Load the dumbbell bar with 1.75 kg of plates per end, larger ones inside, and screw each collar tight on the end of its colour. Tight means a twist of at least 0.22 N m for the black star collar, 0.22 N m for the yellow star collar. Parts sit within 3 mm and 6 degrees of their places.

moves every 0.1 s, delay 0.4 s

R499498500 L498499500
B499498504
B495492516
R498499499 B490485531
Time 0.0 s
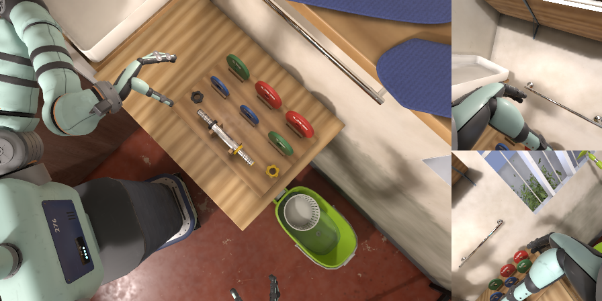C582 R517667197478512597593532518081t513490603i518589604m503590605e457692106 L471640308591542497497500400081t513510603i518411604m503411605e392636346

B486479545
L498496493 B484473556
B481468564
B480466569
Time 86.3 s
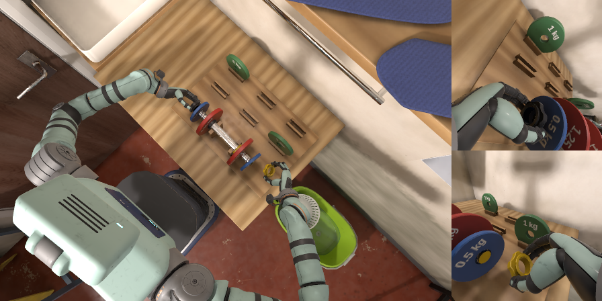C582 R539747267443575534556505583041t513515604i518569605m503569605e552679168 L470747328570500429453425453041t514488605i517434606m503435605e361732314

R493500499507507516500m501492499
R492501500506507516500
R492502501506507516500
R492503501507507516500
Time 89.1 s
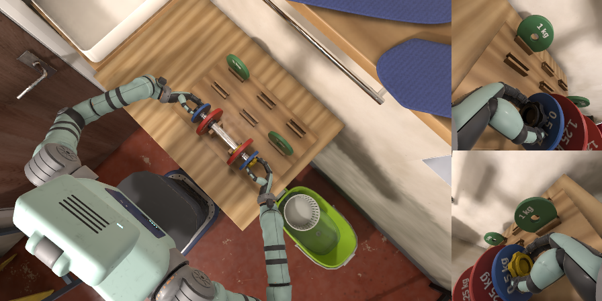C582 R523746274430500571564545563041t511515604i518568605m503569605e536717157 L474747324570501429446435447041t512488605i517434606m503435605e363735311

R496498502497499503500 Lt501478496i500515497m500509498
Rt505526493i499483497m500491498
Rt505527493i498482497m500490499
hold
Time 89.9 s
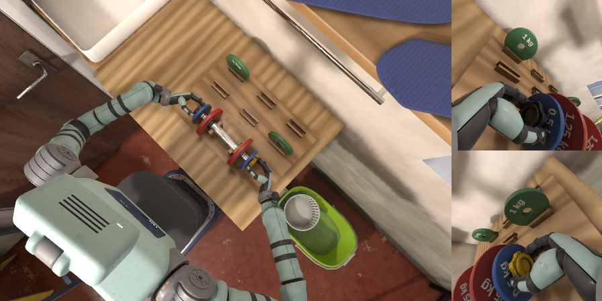C582 R523746274430500572555564554041t512515604i518568605m503569605e546702164 L474747324570500429437453438041t513488605i518434605m503436605e364742303

Rt499498500i500502500m501502500 Lt500502500i500498500m500498500
Rt500498500i500502500m500502500 Lt500502500i500498500m500498500
R499498500t500492500i500505500m500506500 Lt500506500i500494500m500494500
Rt500489500i500506500m500507500 Lt500507500i500493500m500493500
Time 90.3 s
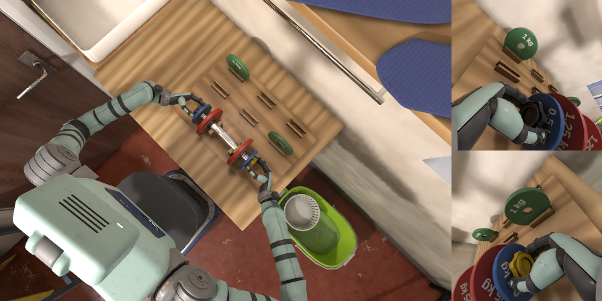C582 R523746275430500571555564554043t513514604i518570605m502570605e546702164 L474747323570500429437453438044t513490605i518433606m503434605e364742303

Rt500489500i499505500m500507500 Lt500506500i500493500
R499499500t500494500i499501500m501505500 Li500495499
Rt501500500i499498500m501504500 Lt499500500i500499500
Ri500497500m501502500 Lt500498500m501500500
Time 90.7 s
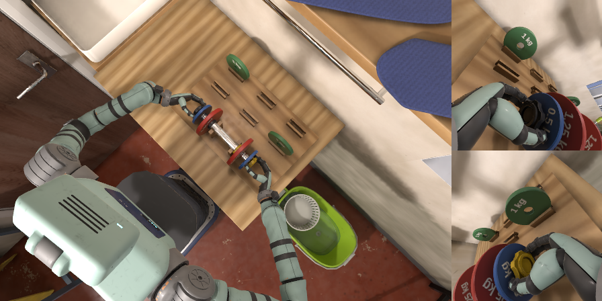C582 R523746275430500571555564554052t512510604i519573605m503574605e546702164 L475747323570500429437453438051t513493605i518429606m503430605e365742303

Rt500503500m500496500 Lt500492500i500505501m501503500
Lt500486500i499509500m500505500
R499498499m500495500 L499498499t500484499i499511500
R498496496t500507500i500496500m500498500 L495495498t500491500i500507500m500502500
R497496493t501517499i500490500m500496500 L492491497t500493499i500505499m500506499
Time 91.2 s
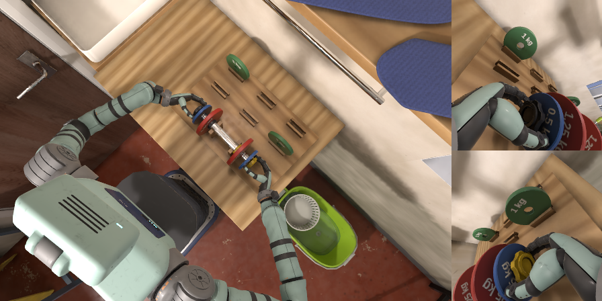C582 R523746275430500571555564554062t513503604i518575605m504581605e546702164 L475747323570500429437453438059t513497605i518424605m503426605e365742303

R494502491t500499500i500501500m500498500 L496486500t500500499i500504500m500505500
R489507489 L500481502t500505500i500504500m500505500
R484506486 L497477499
R482500484i498496500 L493477495t500506500i500498499m501503499
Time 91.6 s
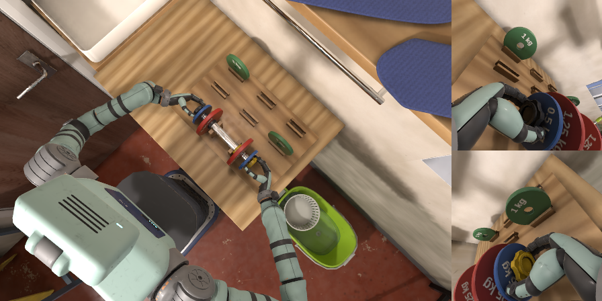C582 R522746274430500571555564554056t513506604i518573605m504576605e546701164 L474747323570500429437453438043t513486605i517430606m503430605e364742303

R483493485 L490481490t500508500i500494500m501503499
R485486488i500491501 L486487486m500504498
R490480493i501489501 L484495484m499506498
R495477498i502489501 L484504484
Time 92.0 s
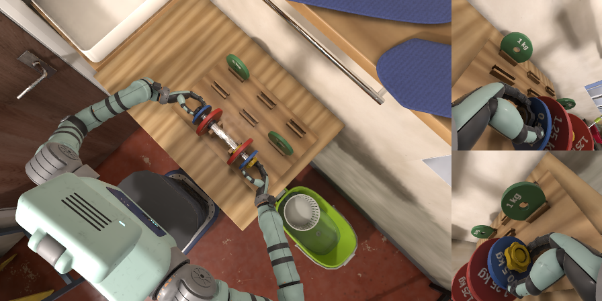C582 R519749270430500571555564554057t513506605i518579605m504574605e544703160 L474740323570500429437453438047t513488604i517432606m503424606e362739305

R502478504i503492501 L487512487m497506499
R506482509i503498500 L491517491m496501500
R508485511i502503500 L495520493m496497501
R510485513i501505500 L498520494m496493502e500508486
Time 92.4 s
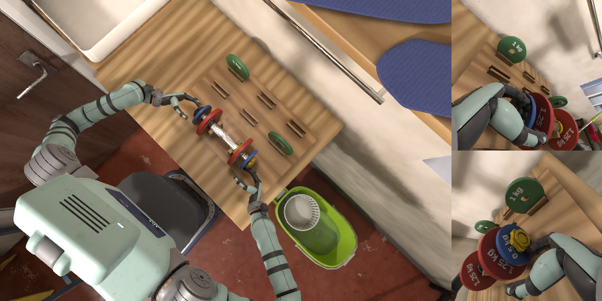C582 R513744265430500571555565553057t512505604i514575605m504574605e544698156 L469734318571500429437454437057t512495604i517427606m507424605e356737305

R512489516m502506501 L501520498i500496499m497493502e505509488
R514496518m502509501 L505520503i500493499m500496501
R514504518m502511502 L511517508i500491499
R512512516i500501500m501514502 L515511512i500489500
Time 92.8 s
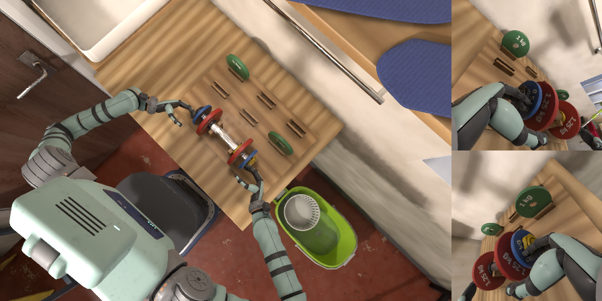C582 R515736267430501571555564553052t512505604i518569605m502569604e547691159 L464740314571501429437454437051t512495604i518430606m504433604e352739299

R507519511m500515502 L517502515i501487500m501500500
R502521504m498512500 L516494515i502488499
R496518497 L512486511
R491514492m498497499 L507483505i502500500
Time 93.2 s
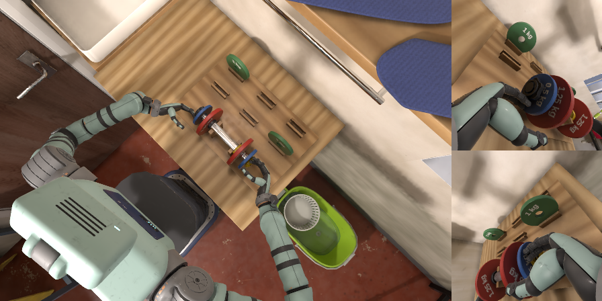C582 R521734273430500571555564554052t513505604i518573605m505566604e549690163 L466749314570500429437453438053t512495604i516434605m502426606e356742295

R489513490m499494500 L505482503i501505501
R489512490m499494500 L505480504i500506501
R486508488i499496500m500496500 L501479500m501505499
R484501486 L496479495m501507499
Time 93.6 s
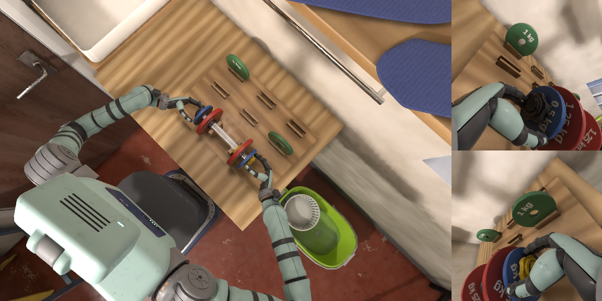C582 R522743276430500571555564554060t513505604i518574605m505581606e548699165 L473748321570500429437453438060t512495604i517420604m503426606e362742301

R484493486i499493500 L490482489m501507499
R485486487i499490501e503485496 L486487485m501509500
R489480491i501488501 L484495483m499510500e487501489
R495476497i502488501 L484503484m498510500
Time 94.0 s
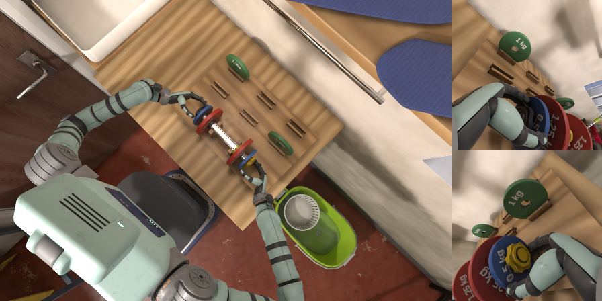C582 R518749271430500571555564554059t512505604i518578605m503575605e545704161 L475740322570501429437453438060t512496604i518425605m503421605e363739306

R502478504i503492500 L487512487m498508499
R506482509i503498500 L492518491
R508484511i501504500 L495519493m498498500
R510485514i501506500m502503500 L496520494m497493501
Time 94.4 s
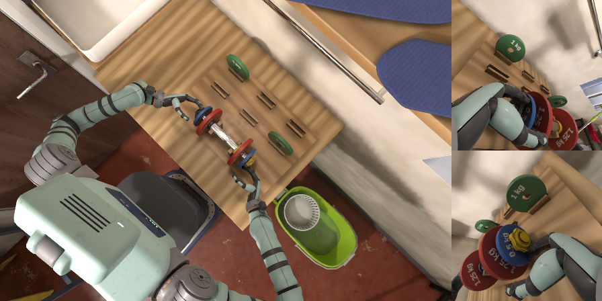C582 R512744266430500571555565553057t512505604i514575605m503574605e546697159 L471734317571500429437454437058t512496604i518426605m507425605e357738304

R512489517i500505500m502506501 L500521498m497492501
R514495519m502509501 L505521503i499493500m498494501
R514504519m502513501 L511518509i499491500m500496501
R512512517m502515501 L515512513i500489499
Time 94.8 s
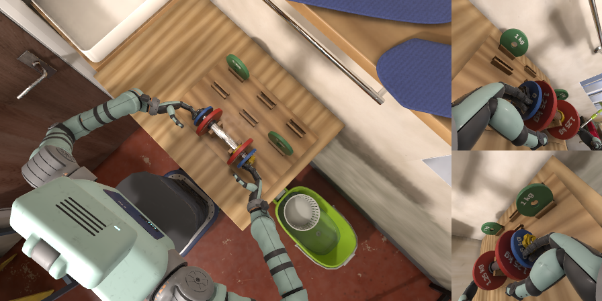C582 R514737268430501571555565553051t512505604i518569605m501568605e548690161 L466740312571500429437454437050t512496604i518430606m505435604e354739298

R507519511m500517501 L517503515i501486499
R501521504m500513500 L517494515i501487499
R495518497m498505500 L512487511i502493499
R491514492m498497500 L506484505i503500500e508498509
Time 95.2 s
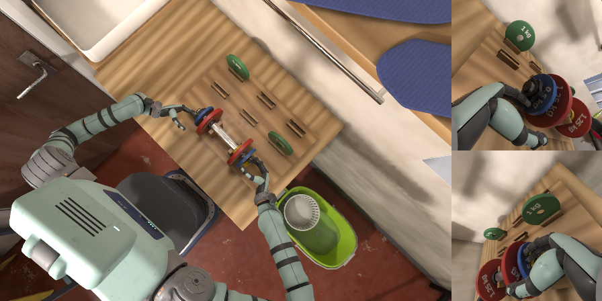C582 R519734274430501571555564554052t513505604i518573605m505565604e550689166 L467748313570500429437453438052t513495604i516435606m502427605e356742296

R490513491m498494500 L505482504i502505501
R489512491m499493500 L505481504i501506501
R486508488 L501479500m502505499
R484501485i499495500m500497500 L496479495m501506499
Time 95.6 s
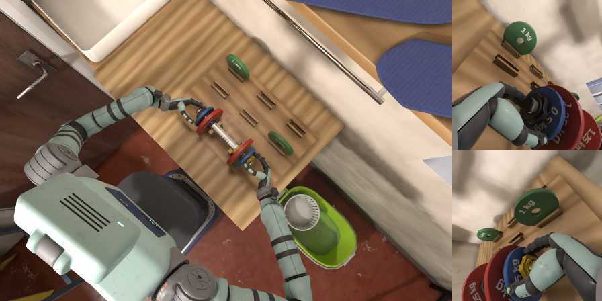C582 R521743277430500571555564554060t513505604i518573605m505582605e549698167 L474748319570500429437453438060t513495604i516420604m503426606e362742302

R484493485i499493501 L490482489i500501500m501508499
R485486487i499491501 L485487485m500508499
R489480492i501488501m500499500 L484495483m499509499
R495476497i503487501 L484504484
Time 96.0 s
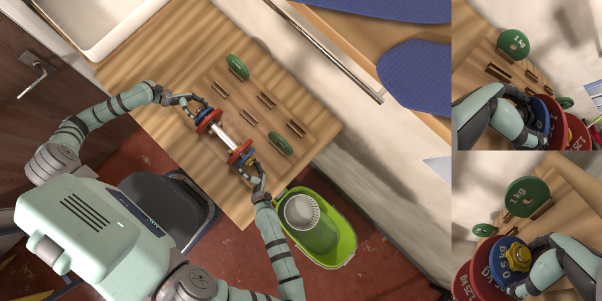C582 R517748273430500571555564554060t512505604i518579605m503575605e546703164 L476740321570501429437453438060t512496604i518425605m503421606e364740306

R502477504 L488512487m498506500
R506482510i503498500m500501500 L492517491m498502501e495507484
R508484512i501504500 L494520493m497497501
R510484514i500505500m502504501 L496520494m497493501
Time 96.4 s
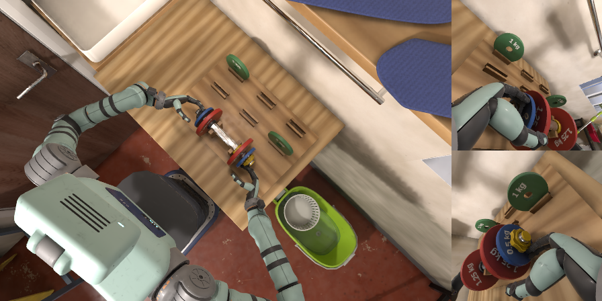C582 R511745267430500571555565553057t512505604i513576605m503573605e547697161 L472734316570500429437454437057t512496604i518426605m506425605e358738305

R512489517i500505500m503508501 L501521498i499496500m497493501
R514496520m503510501 L505522504i499494500m498495501
R513505520m503513501 L510518509i499490500m500497500
R511513517m502515501 L515512513i500488499
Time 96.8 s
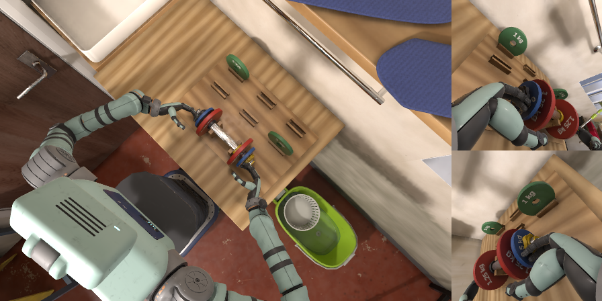C582 R512736269430501571555565553051t512505604i518569605m501567604e549690163 L467740311571500429437454437051t512496604i519430605m505434604e354740298

R506519511m501516501 L517503515i501486499
R502520504m500511500 L517495515i501487499
R497517497m499505500 L512487511i503493499
R493514493m497498500 L507485506i502500500
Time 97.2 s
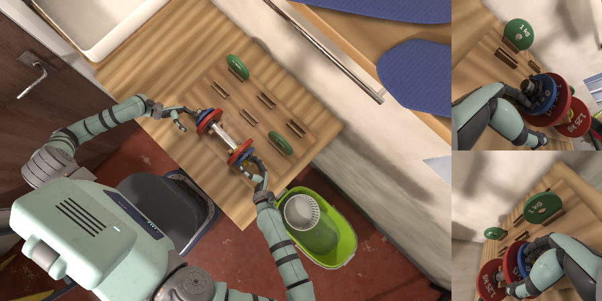C582 R518734275430501571555564554052t513505604i518573605m505565604e551689168 L468748312570500429437453438052t513495604i516435605m502427605e356742296

R495511496m497493500 L505492505i501505501
R501508501m498493500 L504501505i500506501m501501500
R502505502m499495500 L503502503
L501501501
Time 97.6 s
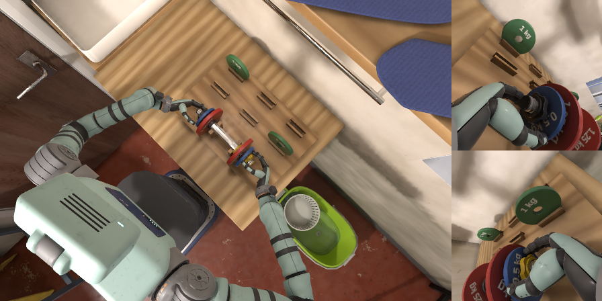C582 R520743278430500571555564554060t513505604i518573605m506582605e549698169 L475748318570500429437453438060t513495604i516420604m503426605e363742301

hold
hold
hold
hold
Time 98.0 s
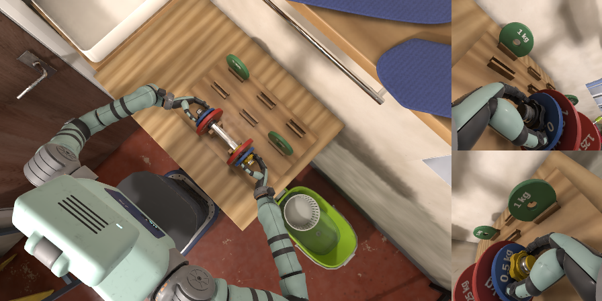C582 R520747278430500571555564554057t513505604i518574605m503575605e548702168 L477747320570500429437453438057t512496604i517425605m504426605e365742303

hold
R499498501
hold
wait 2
R497495496 L497495497
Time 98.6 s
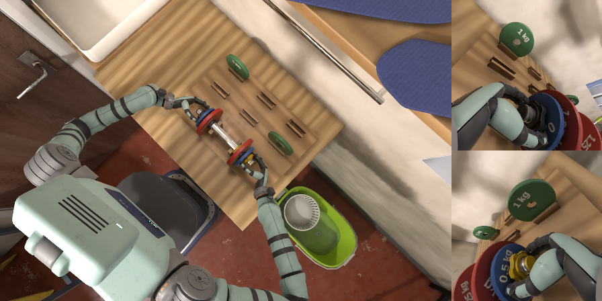C582 R520747278430500571555564554057t513505604i518574605m503574605e548702168 L478747320570500429437453438057t512496604i517426605m504426605e366742303

R495493493m501500500 L495491495
R493499491 L498487498
R490507490m500499500 L502483501e504498507
R486507487 L501480499i501502500m500503500
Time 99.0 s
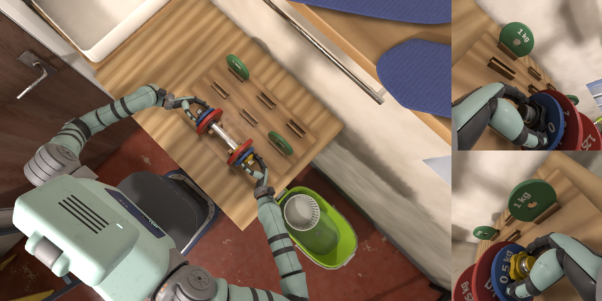C582 R520747278430500571555564554057t512505604i518574605m503574605e548702168 L477747320570500429437453438057t512496604i517426605m504426605e366742303

R483501485i499495500 L497479495m500505500
R484493485i499494501 L491482490
R485486487i500490501 L487486486m500507500
R490480492501500499500i501488501 L485494485m499508500
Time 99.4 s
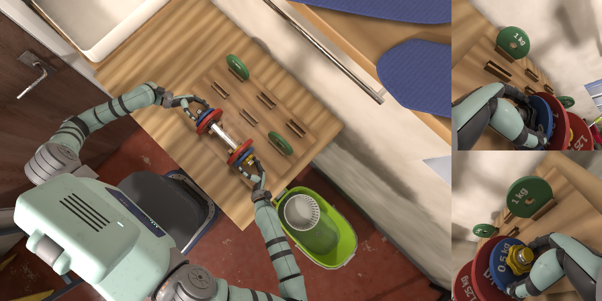C582 R517748274430500571555564554059t512505604i519578605m504574605e547702166 L478741320570500429437453438059t512496604i517425605m504422605e365741305

R495477498i502487501 L485501484m498509500
R502477505 L487510486
R506482509i502498500 L490515490
R508484510i502504500 L494518492
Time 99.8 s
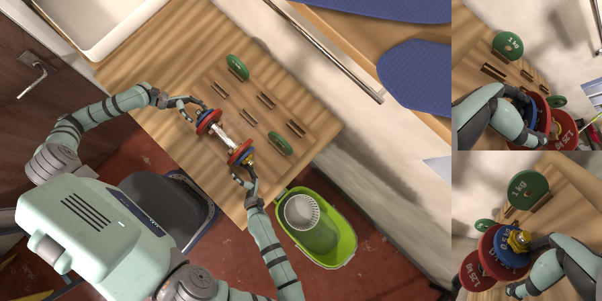C582 R510746268430500571555565553059t512505604i514578605m503574605e547700162 L474735316570500429437453437058t512496604i518426605m505423605e361738306

R510485513i501505500 L497520493m497494500
R513490517i501505500m502505501 L500521496i499498500m496492500e503508488
R515496519m502508501 L504521500i499494500m497493500e507508490
R514505518m502512501 L509519506i499491500m499496500
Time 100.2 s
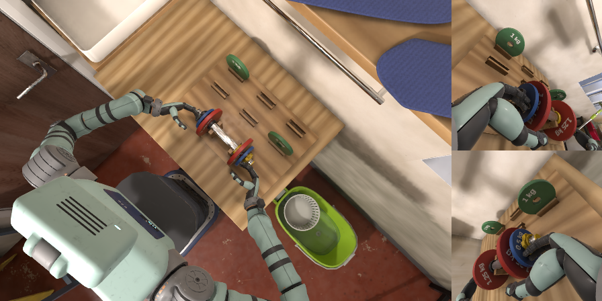C582 R511737269430501572555564553052t512505604i517568605m501571605e549692164 L469738311571501429437454437052t512496604i518427605m506435605e355739301

R512512516i500501500m501515501 L513515511i499488500m501498500
R507519510m500516501 L516508514i500485499
R502522504m500514501 L517499515i501485499
R496519497 L515491512m501500500
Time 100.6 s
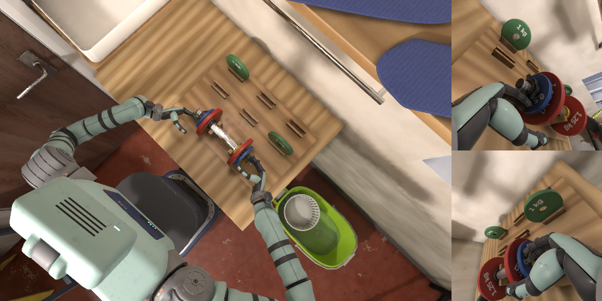C582 R517734275430501572556563554051t513505604i518573605m504564604e551688167 L468747309570500429437453437052t513495604i517434605m502427605e355742296

R492514492m498497500 L510486508i503498500
R489513490m498493500 L506484506i501505500
R489512490m498493500 L505485505i501507501
R486507488i499496500 L506490506
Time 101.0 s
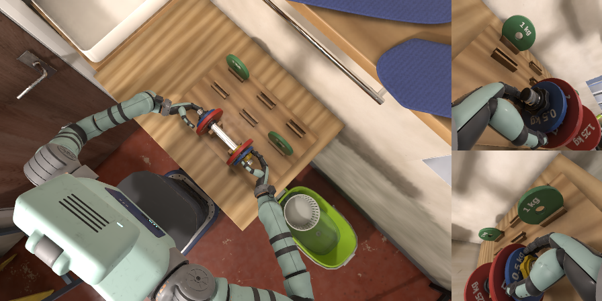C582 R520742279430500571555563554060t513505604i518574605m506581606e550696170 L475749316570500429437453438059t513495604i516421605m503426605e362743299

R484501486 L506497505m501503500
R484493486i499492501 L501505501
R486486487i500489501 L496510496499500501500
R490479492i501487501 L495507495493500507500
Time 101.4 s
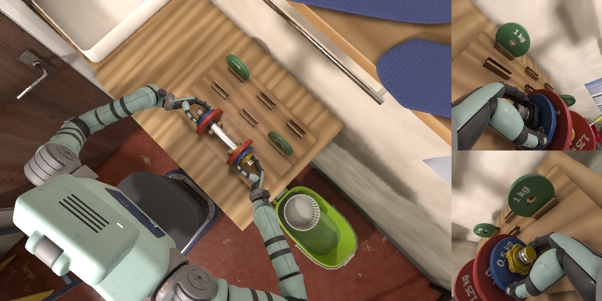C582 R515748275430500572555563554060t513505604i519578605m504575606e547702167 L479744319570500429437453438059t512496604i518425605m503424605e365741304

R496476498i502486501 L497502497486500514500m499500500e500488518
R503478505i503492500 L499499500479500522500
R506483508i503498500 L501499501472500528500
R502486503i502504500 L500499501470500531500
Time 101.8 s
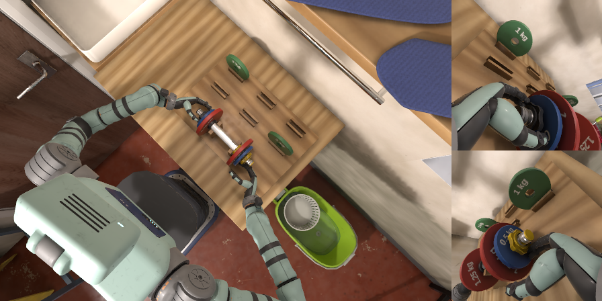C582 R509746269430500572555564553059t513505604i514578605m503574606e547700164 L479747319570500429438450439057t512496604i518426606m504427605e366741305

R499488500i501506500m502503500 L499499501471500531500
R504485506m502503500 L499498501477500525500
R513483515i500503500m502502500 L499498500485500516500
R519491521e506493516 L498498500492501508500
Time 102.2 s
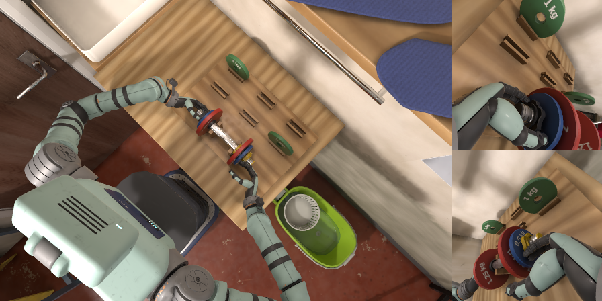C582 R510737270430500572555564553052t513505604i517567605m501571605e549692165 L479747318570499429463414464057t512496604i518426606m503427605e367732317

R521503523
R517517518
R510527509m499500500 L500498498
R500529499 L500498498
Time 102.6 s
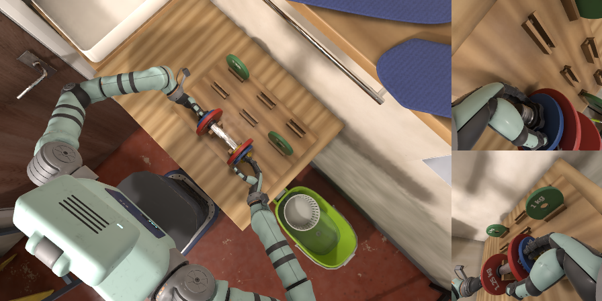C582 R514732274430500571555564554056t513505604i518573605m504573605e551687167 L479747319571500429493401493057t512496604i518426606m503427605e374721328

R493527492501501499500
R493516493507500493500
R496504497513500486500
R497499500518500482500
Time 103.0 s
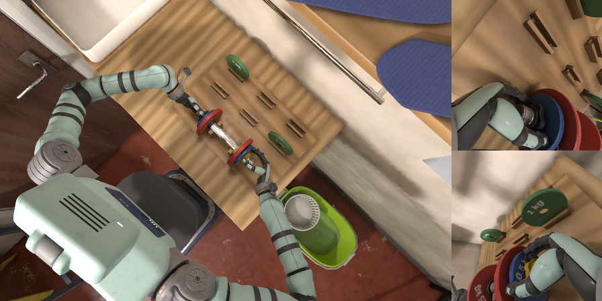C582 R520741281430500571555563554057t513505604i518574605m504574605e551694172 L479747319570500428494400494057t512496604i518426606m503427605e374721329

R498498501522500479500
R501498499523501478500e417585486
R502500497522502478500
R500500498519501482500
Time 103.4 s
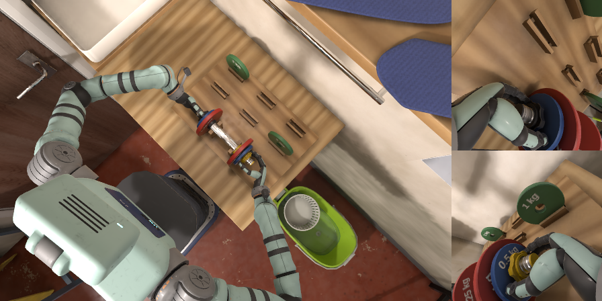C582 R518747279429501571562547562057t513505604i518574605m503574605e544709166 L479747319570500428494400494057t512496604i518426606m503427605e374721329

R500499500515501487500
R500498500509501493500
hold
hold
